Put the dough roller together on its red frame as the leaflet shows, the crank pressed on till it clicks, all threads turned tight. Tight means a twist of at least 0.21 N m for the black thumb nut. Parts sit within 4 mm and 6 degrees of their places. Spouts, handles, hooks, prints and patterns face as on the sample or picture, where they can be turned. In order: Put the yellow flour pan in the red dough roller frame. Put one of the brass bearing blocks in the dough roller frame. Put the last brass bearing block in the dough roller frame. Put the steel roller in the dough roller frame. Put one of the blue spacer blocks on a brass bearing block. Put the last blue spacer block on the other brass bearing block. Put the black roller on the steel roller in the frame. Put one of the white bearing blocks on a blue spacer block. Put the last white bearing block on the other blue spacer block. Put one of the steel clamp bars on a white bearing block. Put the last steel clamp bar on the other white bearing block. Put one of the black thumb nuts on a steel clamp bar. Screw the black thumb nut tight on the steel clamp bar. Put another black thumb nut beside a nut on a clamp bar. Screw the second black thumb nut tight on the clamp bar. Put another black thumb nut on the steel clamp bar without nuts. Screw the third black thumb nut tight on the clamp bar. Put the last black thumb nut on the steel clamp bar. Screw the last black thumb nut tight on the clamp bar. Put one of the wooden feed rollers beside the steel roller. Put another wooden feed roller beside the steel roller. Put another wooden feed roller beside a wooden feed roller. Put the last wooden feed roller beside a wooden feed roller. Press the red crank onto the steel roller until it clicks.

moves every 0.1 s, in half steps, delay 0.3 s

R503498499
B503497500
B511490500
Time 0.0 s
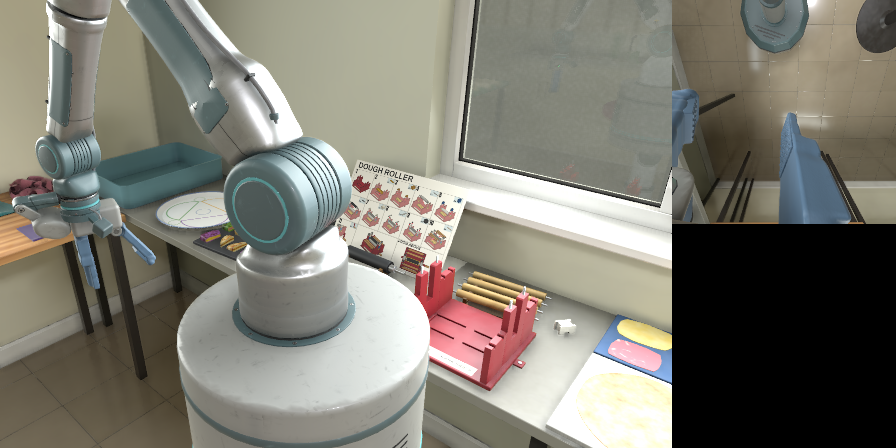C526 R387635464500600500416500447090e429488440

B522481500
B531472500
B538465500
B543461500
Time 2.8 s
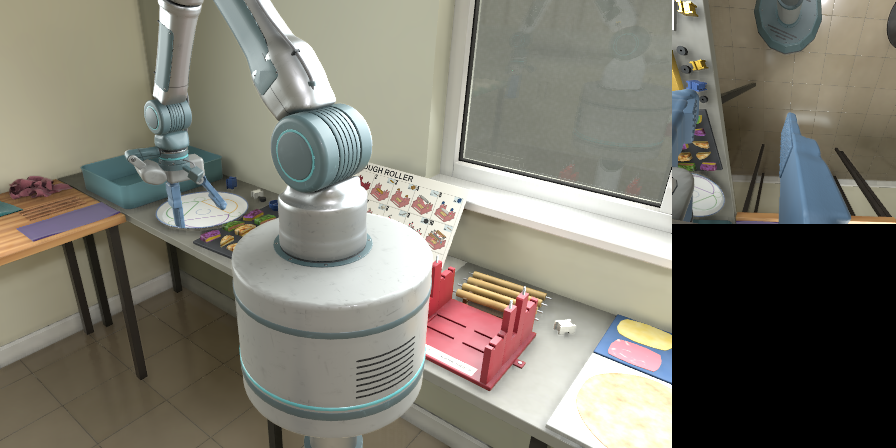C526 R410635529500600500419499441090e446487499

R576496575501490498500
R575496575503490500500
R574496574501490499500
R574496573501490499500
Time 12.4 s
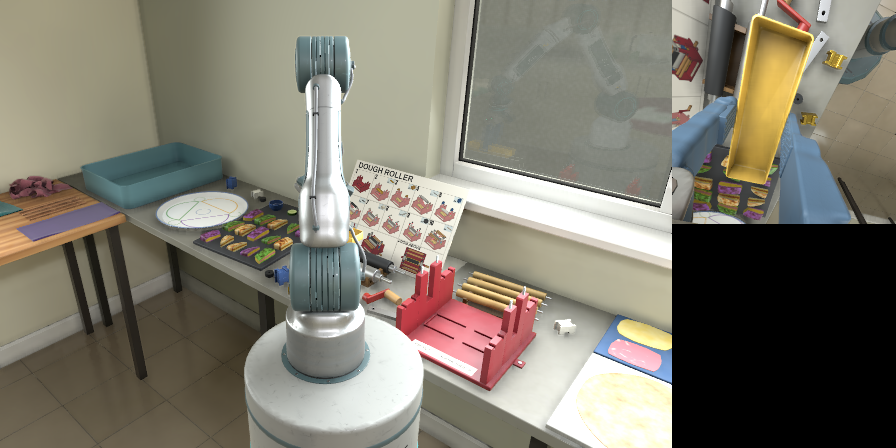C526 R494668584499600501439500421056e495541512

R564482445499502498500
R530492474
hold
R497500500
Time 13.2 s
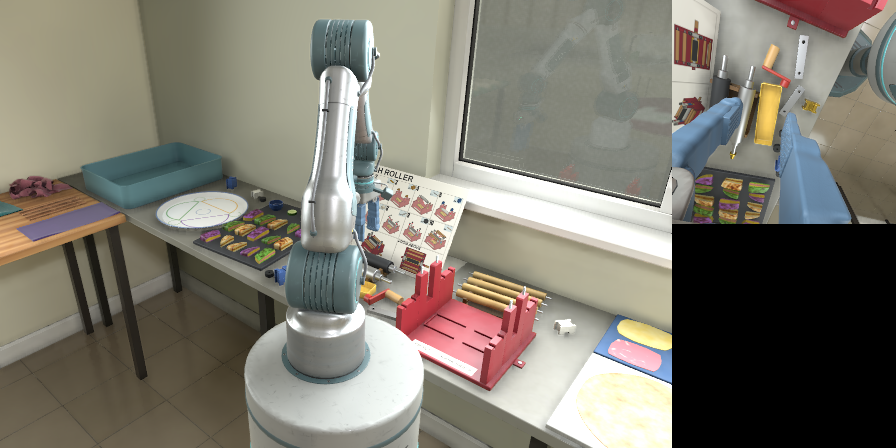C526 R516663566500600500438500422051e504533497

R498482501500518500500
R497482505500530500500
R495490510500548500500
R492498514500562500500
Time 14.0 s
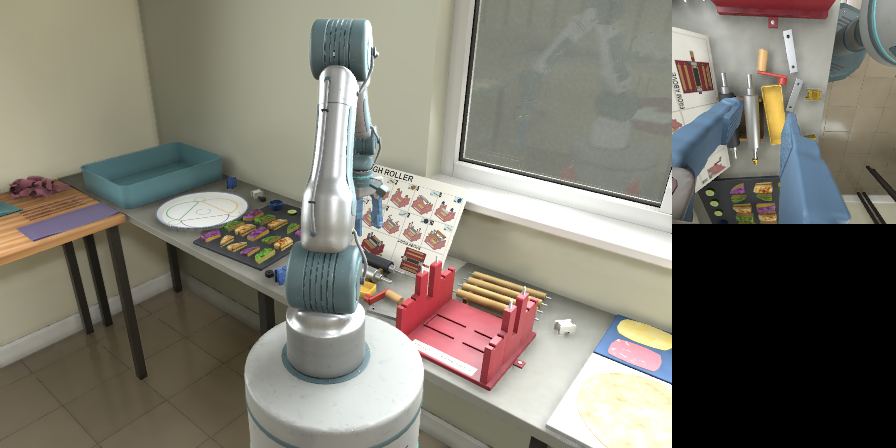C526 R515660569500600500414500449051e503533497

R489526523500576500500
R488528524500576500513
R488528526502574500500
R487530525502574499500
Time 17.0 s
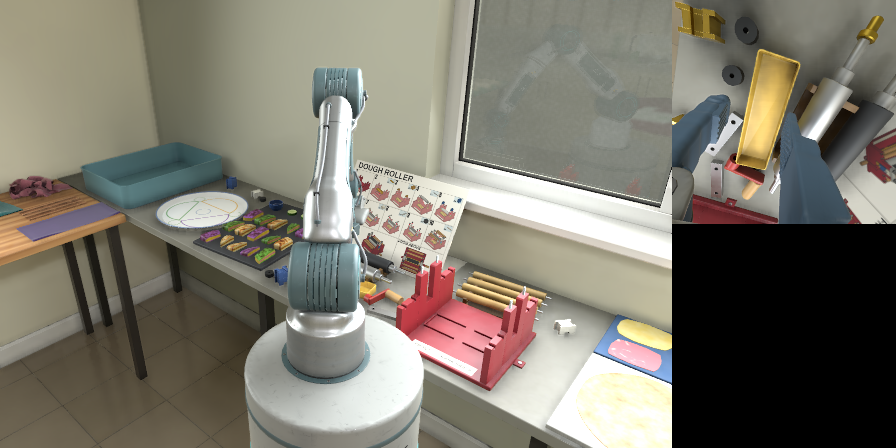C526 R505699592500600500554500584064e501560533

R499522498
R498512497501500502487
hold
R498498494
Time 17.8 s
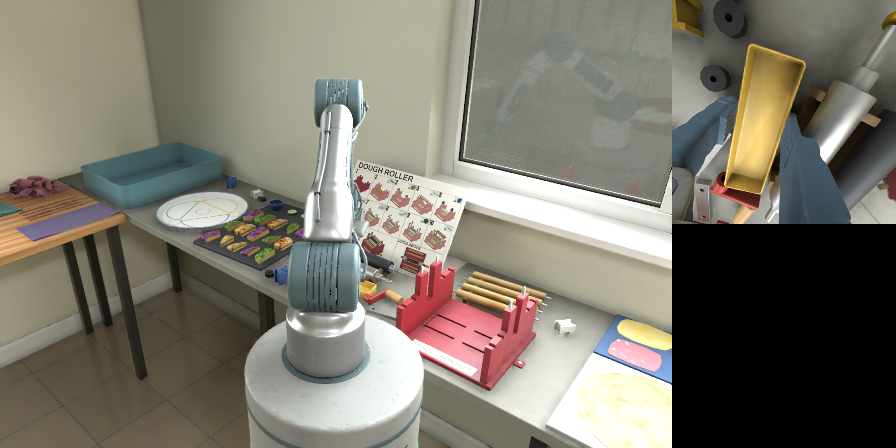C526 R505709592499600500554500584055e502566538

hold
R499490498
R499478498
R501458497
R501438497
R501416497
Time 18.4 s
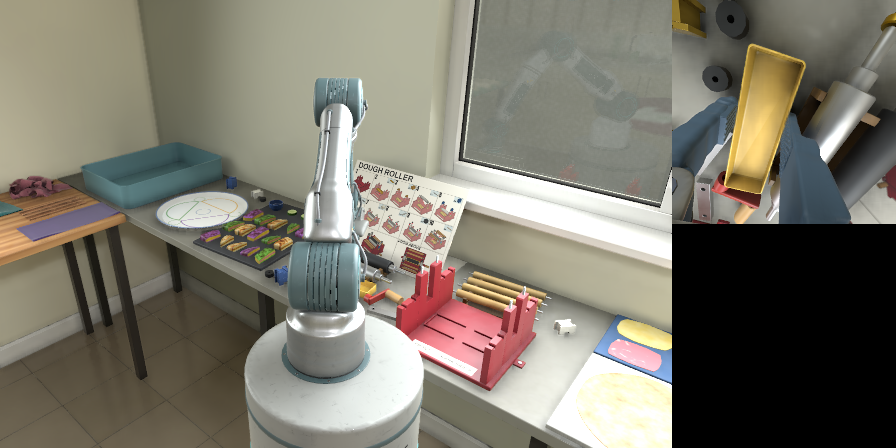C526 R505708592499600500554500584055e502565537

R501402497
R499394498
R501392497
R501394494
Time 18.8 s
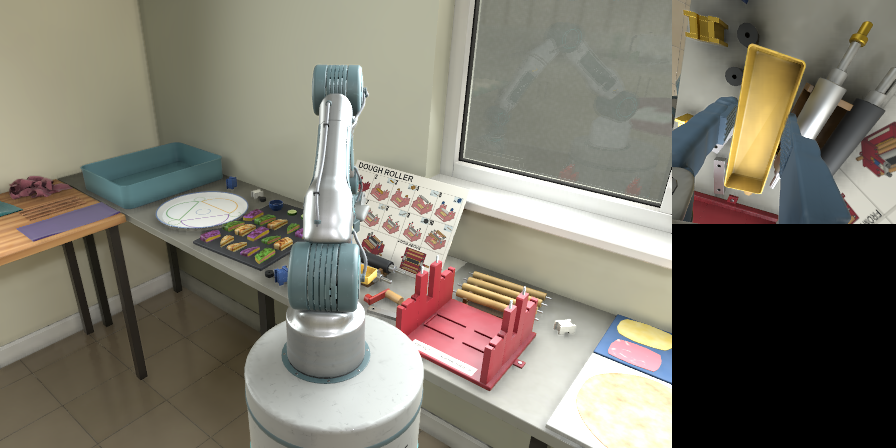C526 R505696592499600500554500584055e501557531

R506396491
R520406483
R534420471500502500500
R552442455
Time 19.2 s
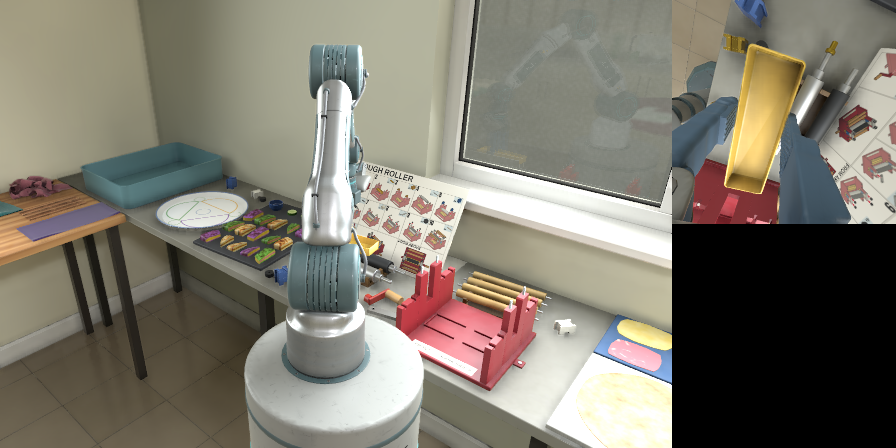C526 R505670591499600500554500584055e501546519

R564460444500504500500
R573480436500504500500
R578492433500504500500
R581496431500504500500
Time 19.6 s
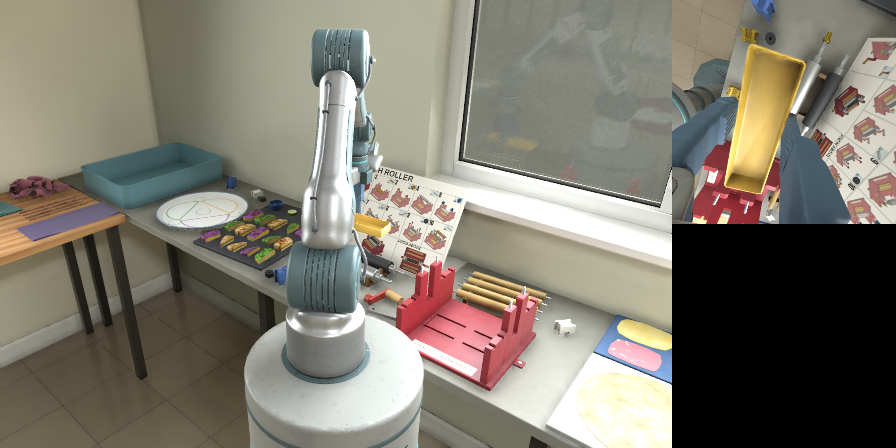C526 R514655584499600501555500584055e503538507

R581498430500504500500
R580498430500504500500
R581498431500504500500
R581498432500504500500
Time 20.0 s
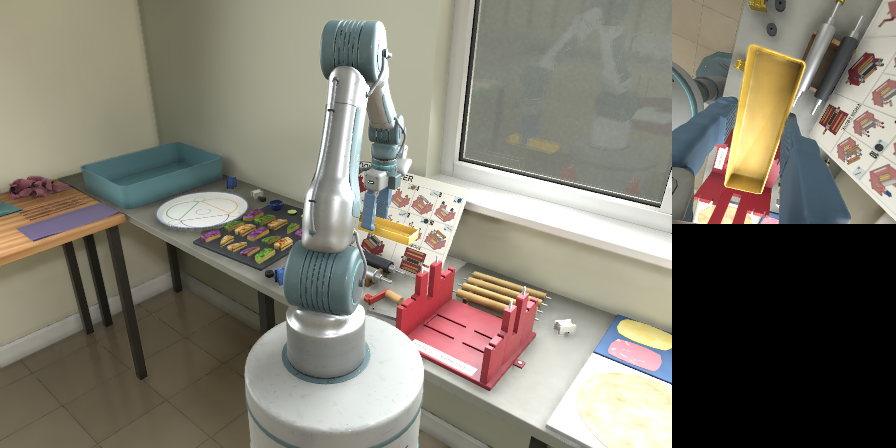C526 R532654570498600502558500582055e508533497

R581498431498504501500
R582498432
R581498431500504500500
R581502431
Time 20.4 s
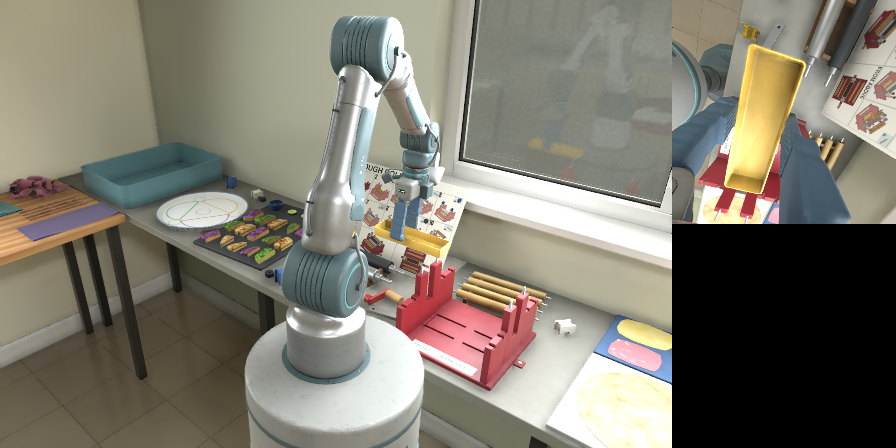C526 R550654556497600503560500580055e514531489

R580506433500504500500
R573522441
R563538447499504498500
R547562460
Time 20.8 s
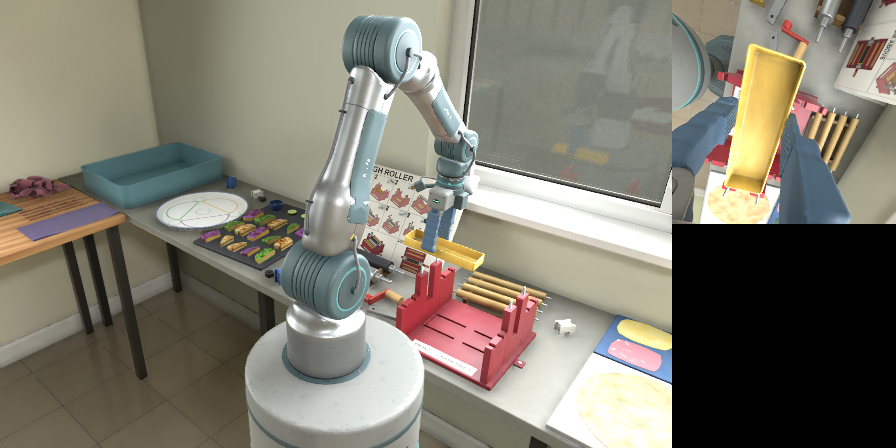C526 R568654541495600503562500578055e520531484

R531580472
R514596486500500500500
R505600493
R500600497
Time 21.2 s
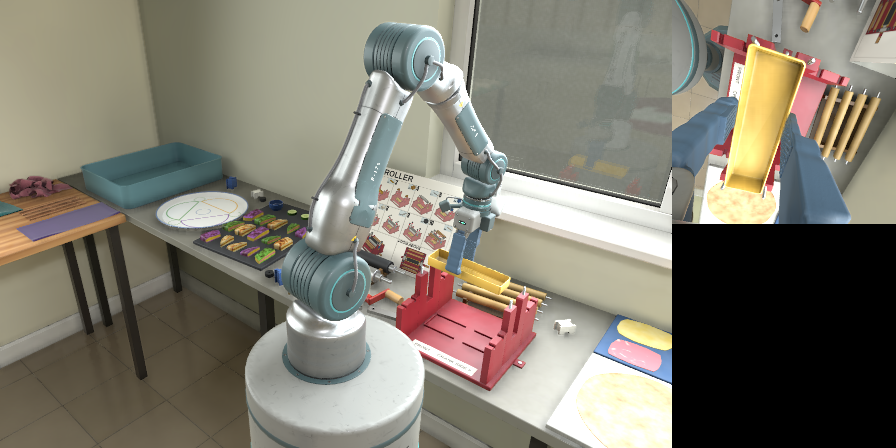C526 R580665531495600503564501577055e529534484

R499594498
R497578500
R499558498
R497534497
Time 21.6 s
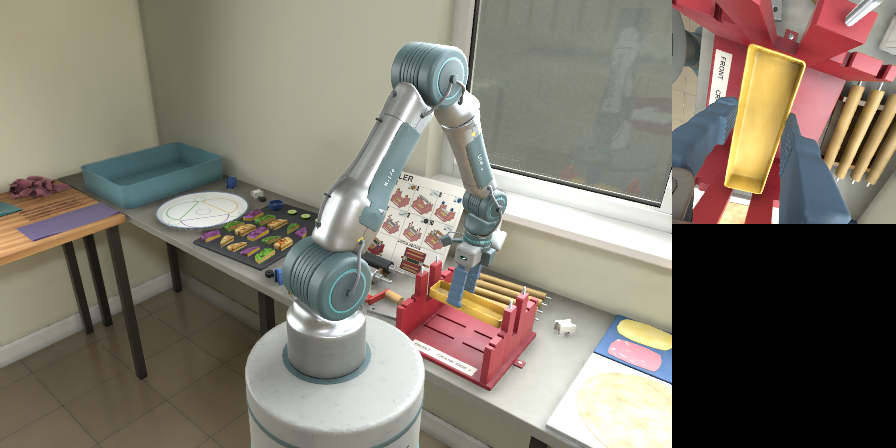C526 R582687530495600503564501577055e542543493

R497516497
R499506498
hold
R499500498
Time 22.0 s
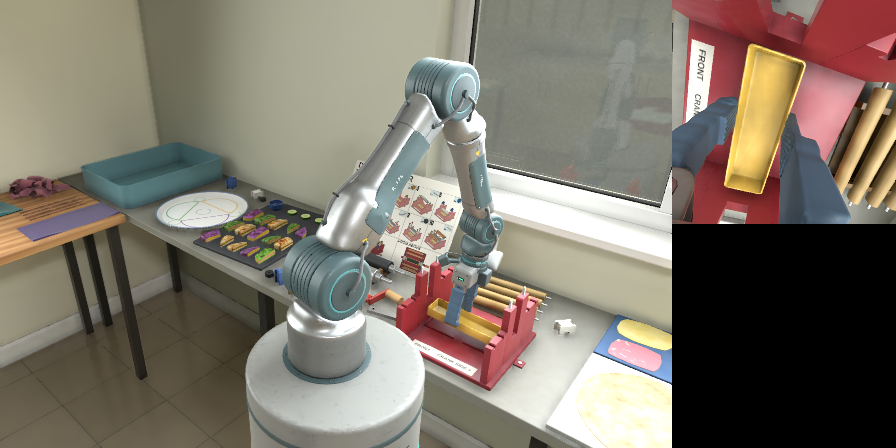C526 R581699530495600503564501577055e549550499

hold
hold
hold
R502504499
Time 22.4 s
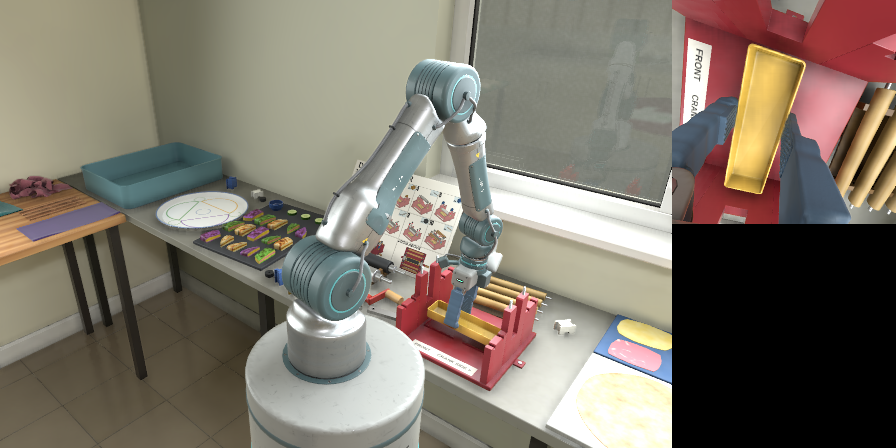C526 R581700530495600503564501577055e550551499

R502512499500502500500
R500516500
R500514500
R499510498
R499506498
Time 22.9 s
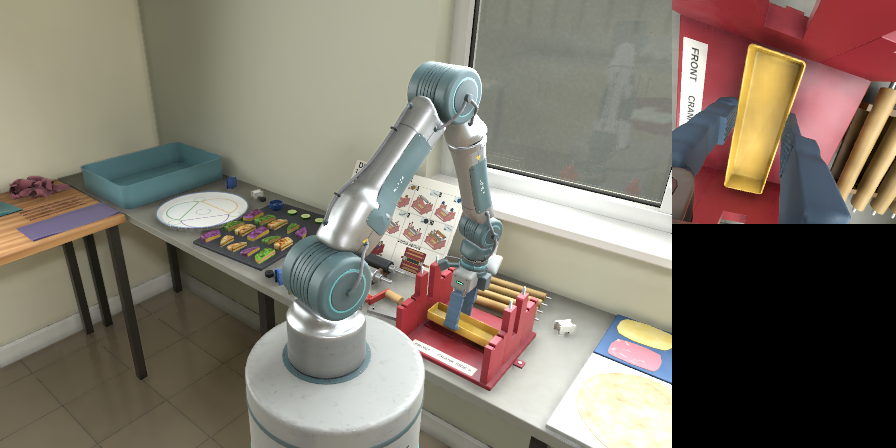C526 R582702530495600503565501576055e551552500

R502500496
R503498495
R503500495
R502504496499500498500
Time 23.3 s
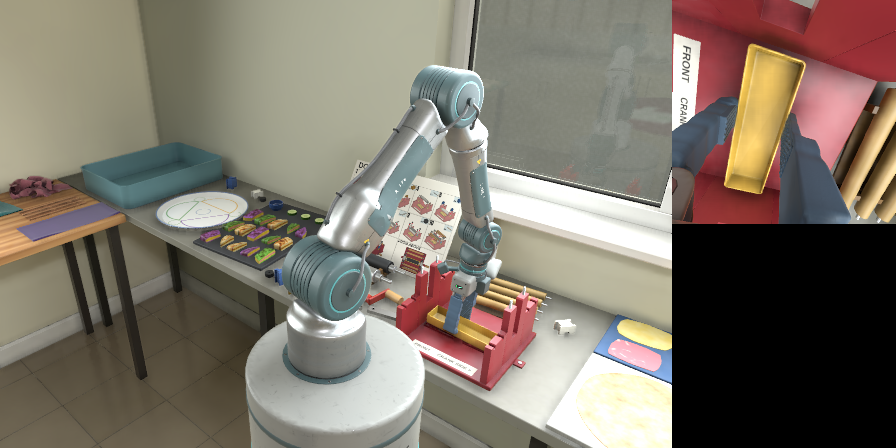C526 R581704531495600503565501576055e552554501

R499504498
R499504498
hold
R499500498500500500500
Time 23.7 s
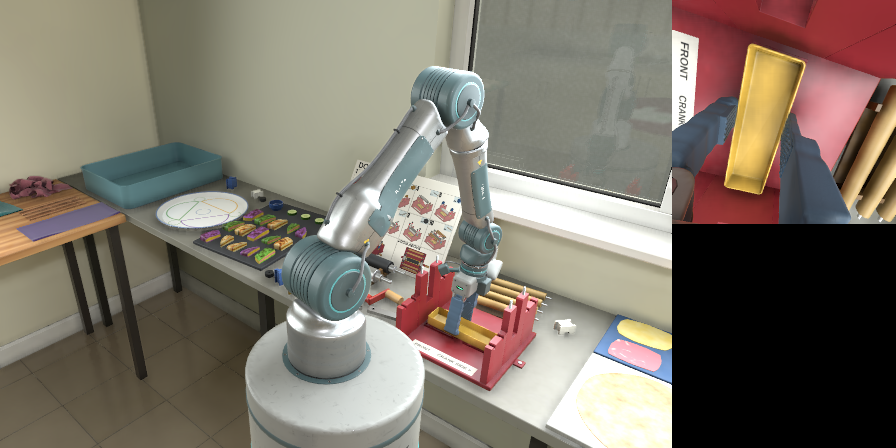C526 R582705530496600502565501576055e552555502

hold
hold
R500498500503500500510
R501498502503500500507
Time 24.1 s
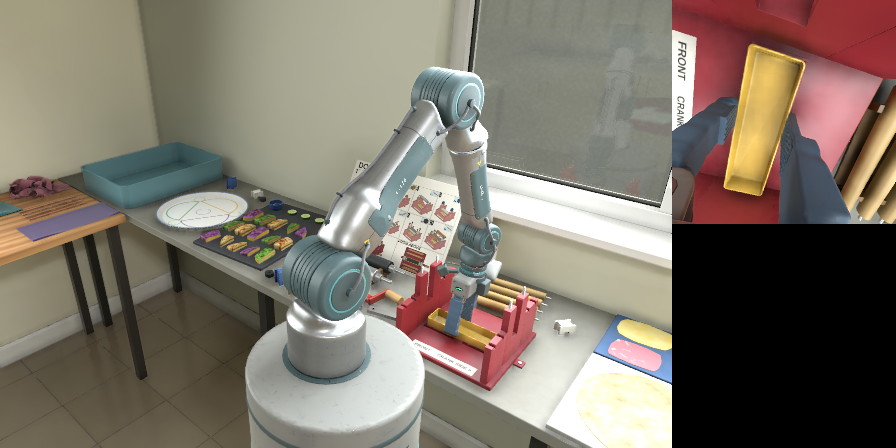C526 R582706530497600502565501576055e553555502

R502498499500500500500
hold
R499498498
hold
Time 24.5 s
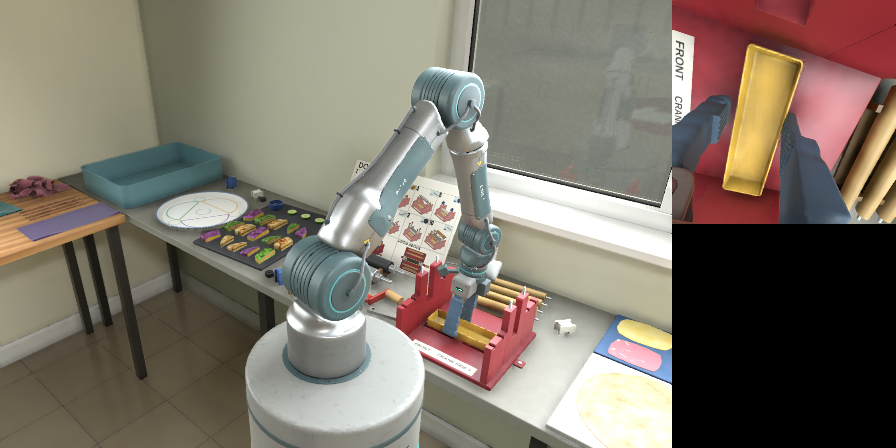C526 R582706531497600503565500576062e553555502

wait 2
R499490498
R500478497
R500456497
R500436497
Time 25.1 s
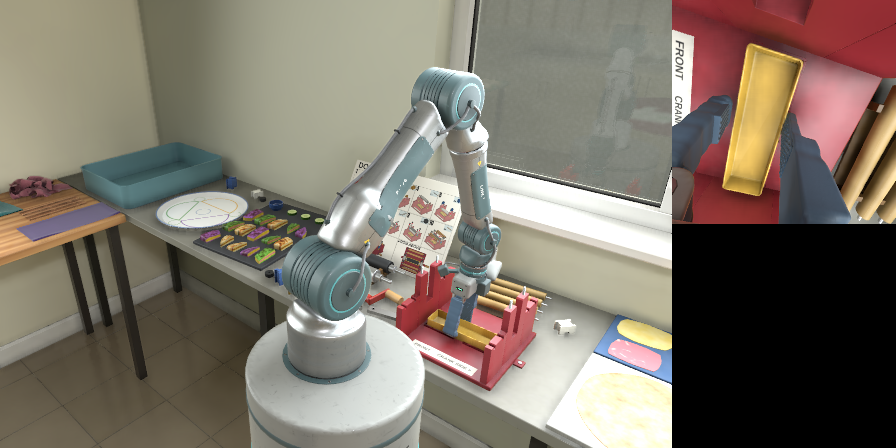C526 R582706531497600502565501576062e553555502

R499416498
R497402497
R496394498500498500500
R492396499500496500500
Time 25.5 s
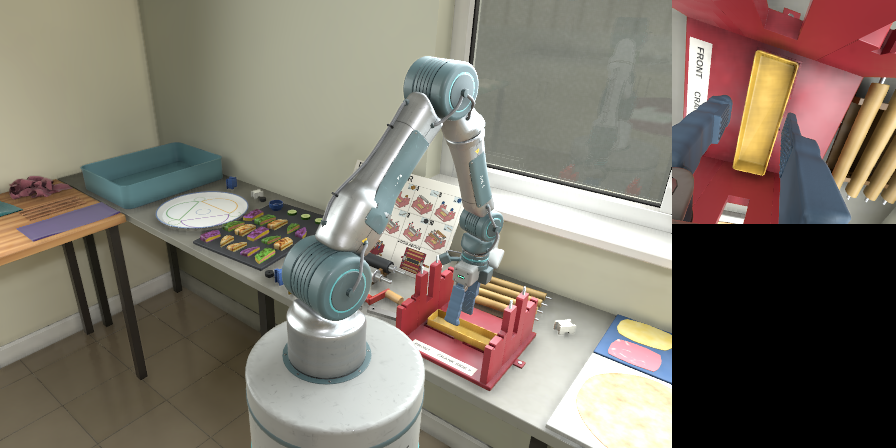C526 R583695530497600502565500576062e548550499

R478404505500488500500
R461418509500478500500
R438440515500468500500
R419464520500458500477
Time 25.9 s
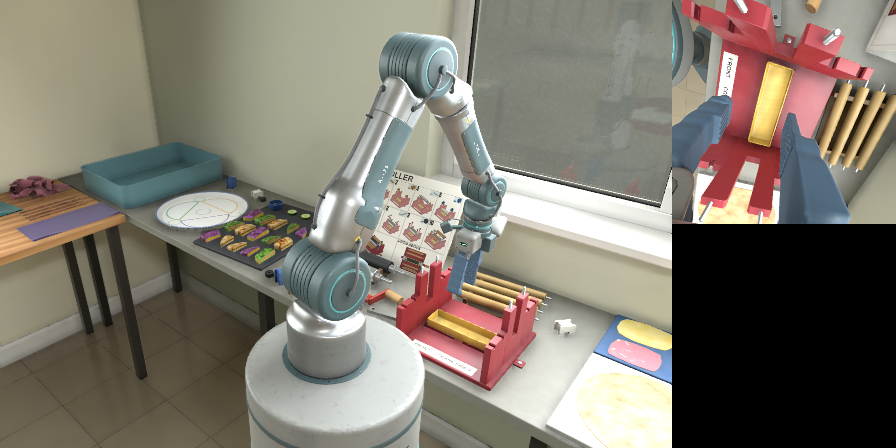C526 R581673531497600503563500578062e536538489

R405484525500450500500
R399498525500446500500
R397504528502444499500
R395506527502444499500
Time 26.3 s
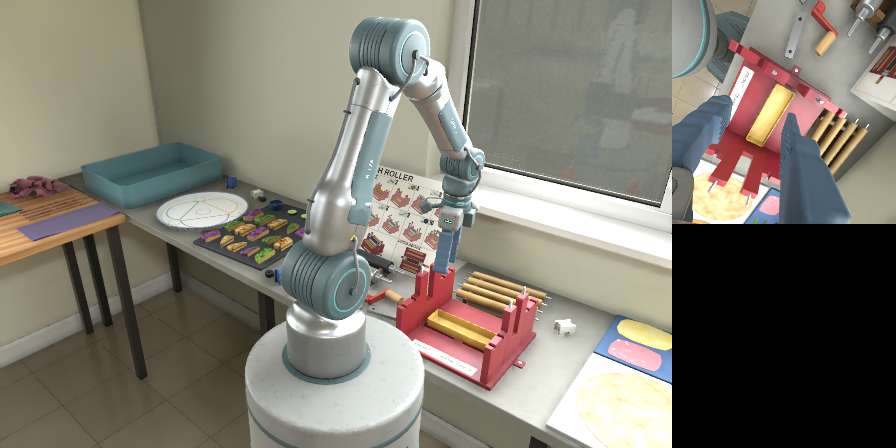C526 R567662535498600502540499592060e523531483

R395506526502444500500
R397506526500444500500
R396506527500444500500
R396508528502444502500
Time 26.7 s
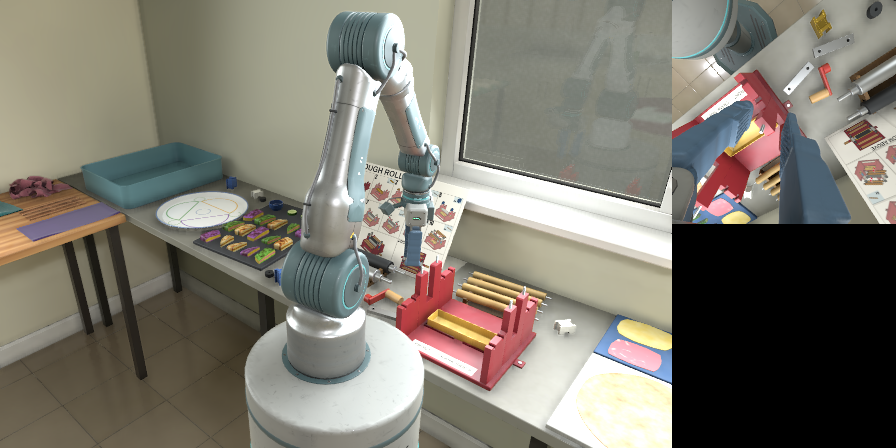C526 R544663541499600501499499600039e513529483

R397510526501446502500
R399514526500446500500
R406526523500450500500
R418542522501456503500
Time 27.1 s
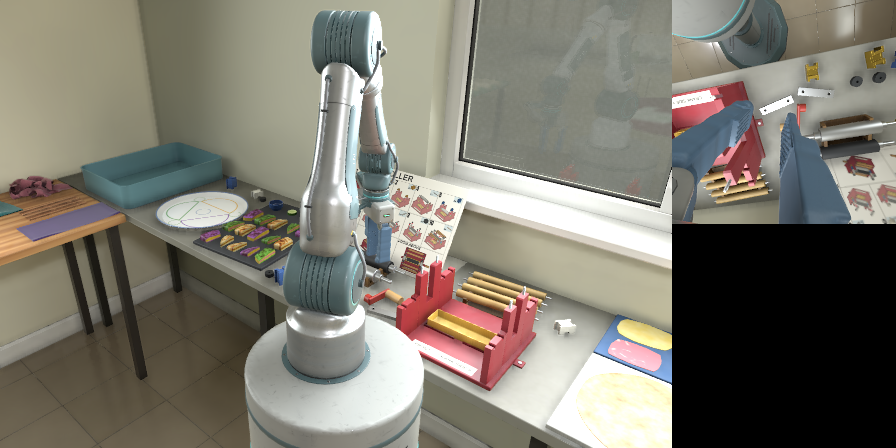C526 R521664547500600500458500591039e505529485

R439564515500468503500
R458580509501478501500
R477592505501488501500
R490594501
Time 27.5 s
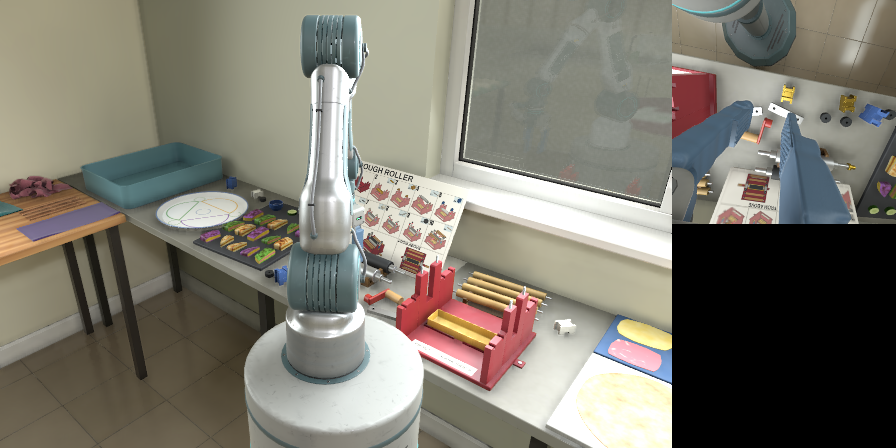C526 R502672553501600500429501571039e499531493

R497582497501498502500
R500562497
R500538497
R499518498
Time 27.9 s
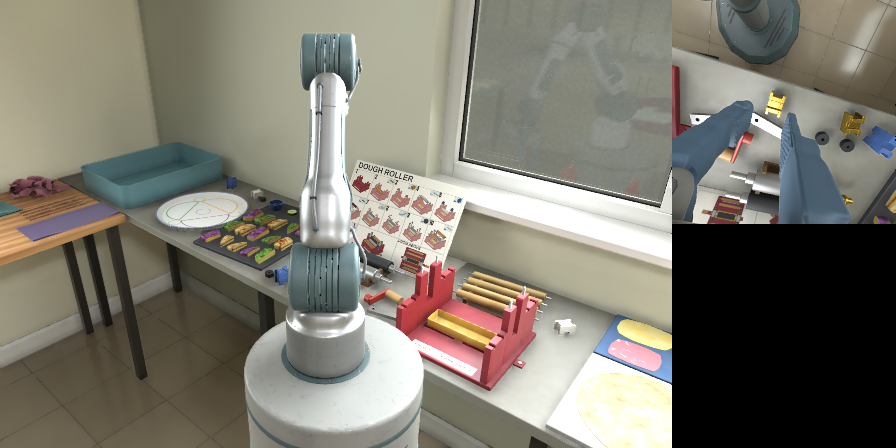C526 R498692554500600499424501565039e497540511

R499506498
hold
hold
R500498497
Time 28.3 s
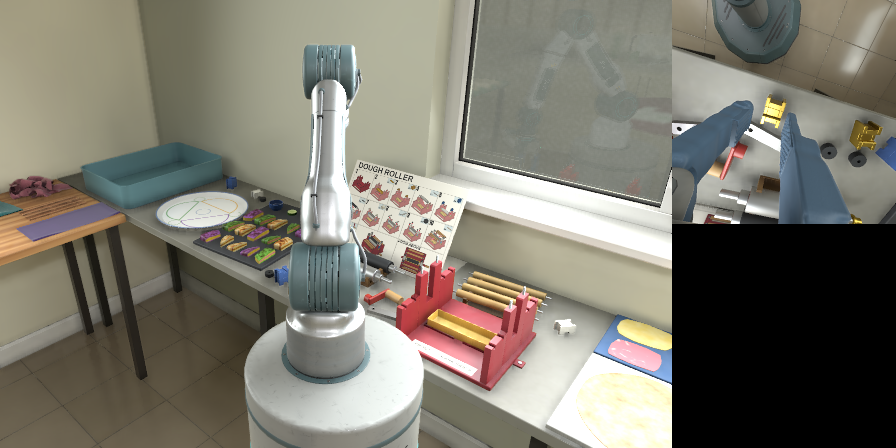C526 R498700554500600500423500564039e497546519

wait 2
R500504497500502500500
R500510497
R500518497
R500524497500502500500
R500526497
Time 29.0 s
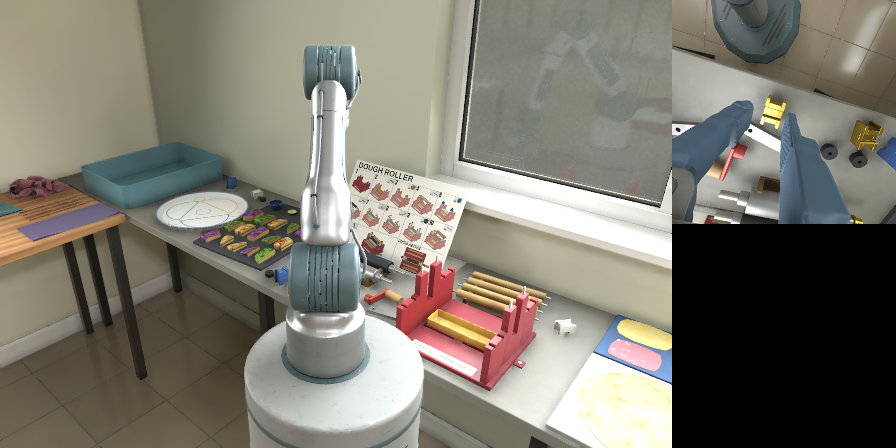C526 R498701554500600500424500565039e497547520

R499524498
R500518497
R500510497501500502478
hold
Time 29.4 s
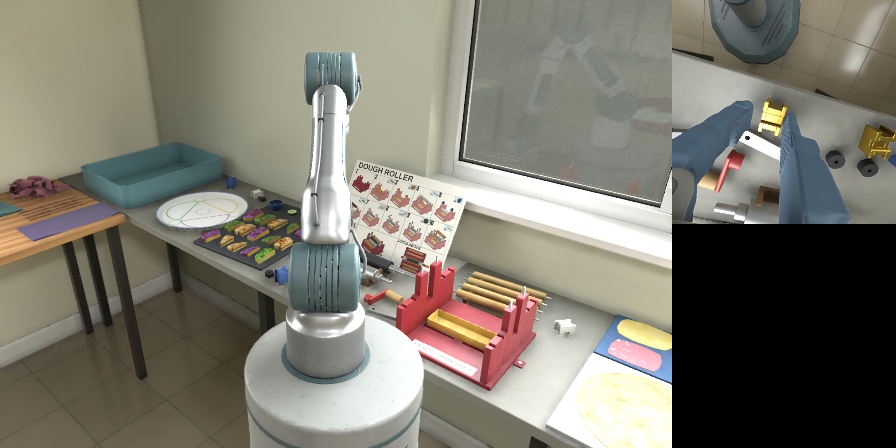C526 R498706554500600500425500566039e498551524

R502500496
hold
hold
R500498497
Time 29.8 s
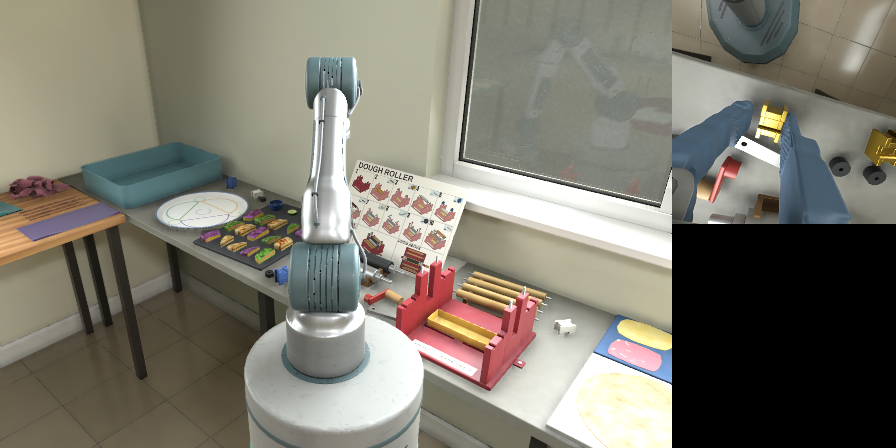C526 R498709554499600500425500566035e498553527

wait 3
R500490497
R500478497
R500458497
R500436497
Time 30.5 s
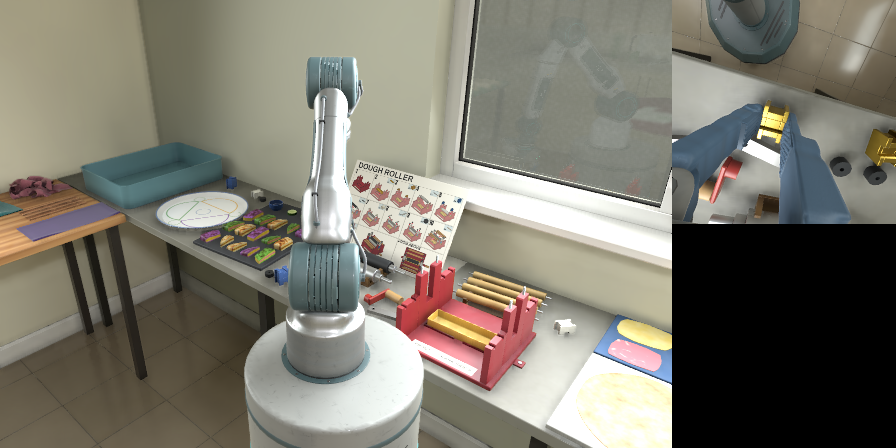C526 R498709553499600500425499566027e498553527

R505416496
R508402493
R515398490
R525400486
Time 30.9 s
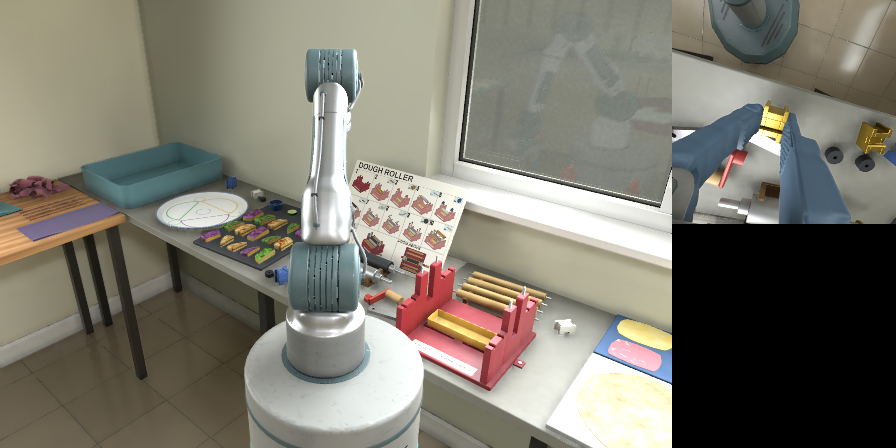C526 R499701553499600500425499566027e498547520

R538406480
R549414474499500498500
R562426467
R572438464
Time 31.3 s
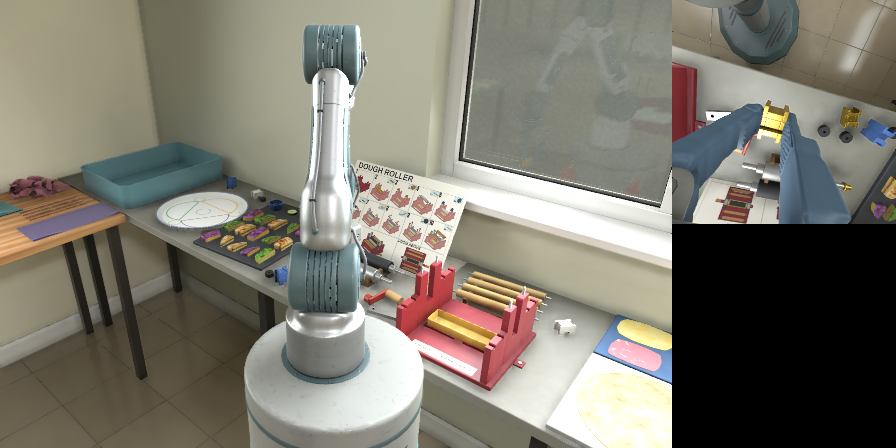C526 R502680552499600501425499566027e499534501

R582452460
R588464455
R592476454
R594484452
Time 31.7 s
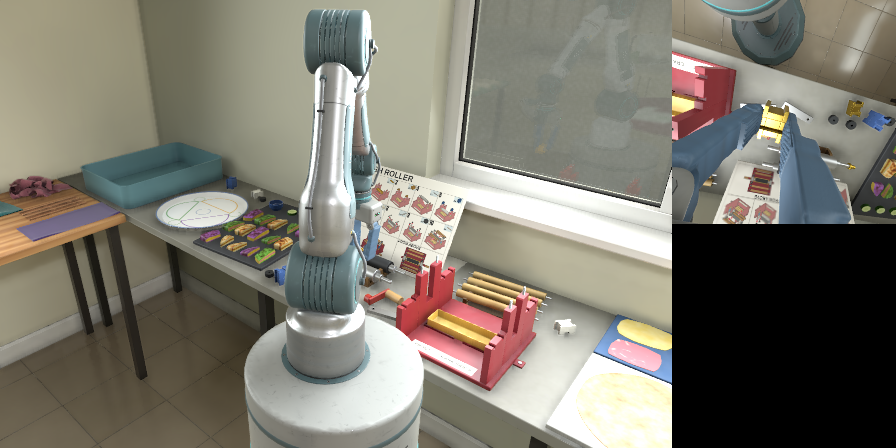C526 R515663545499600500425499566027e502528483

R595488454
R597492453
R597494453
R595494451
